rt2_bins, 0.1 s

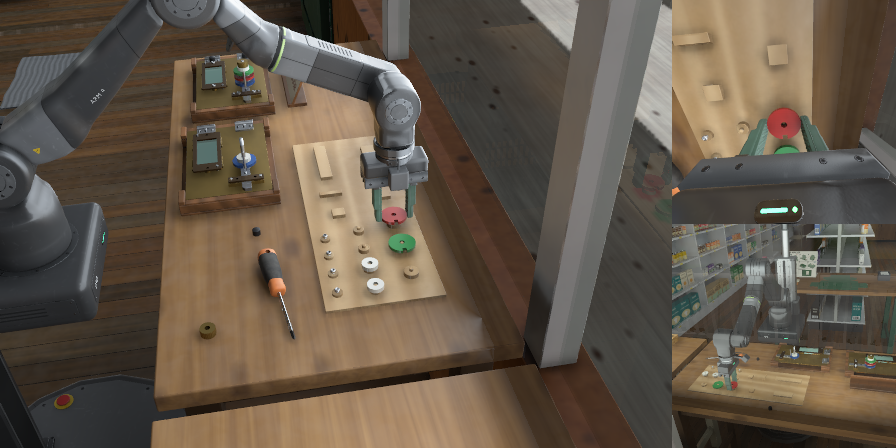R 717 -57 29, 0 0 -100, 100 0 0, 46. Base. Camera 480 -1080 815, 10 79 -61, 99 -16 -4

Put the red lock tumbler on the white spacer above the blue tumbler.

0 127 129 136 128 128 128 159 128 128 128
